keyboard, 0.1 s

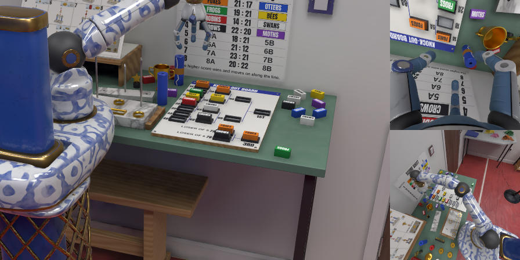R 18 596 1974, 1 100 5, -84 -2 54, 83, tips 0 -50 147, 43 25 147, -43 25 147. Base. Camera 764, 2 43 90, 100 -4 0

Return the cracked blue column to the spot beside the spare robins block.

> a8 f2 w6 q9 l1
